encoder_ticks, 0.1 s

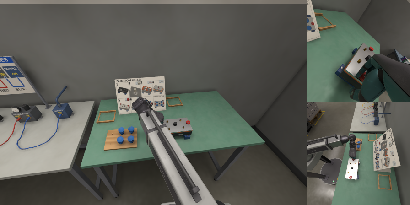R joints -20 93 93 -36 -102 102, 609 83 950, 0 0 -100, 5 -100 0, 15, tips 16 21 122, 16 66 122, 7 37 86, -8 32 79, -18 32 70. Torso joints 622. Base. Camera 39 164 1612, 77 -7 -63, -9 -100 0
1825,3105,93,1637,885,3207,15,16,21,122,16,66,122,7,37,86,-8,32,79,-18,32,70,622,0,0,2048

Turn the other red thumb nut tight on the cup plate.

1835,3105,84,1635,891,3200,21,16,21,122,14,79,123,7,37,86,-8,31,78,-18,33,71,622,0,0,2048
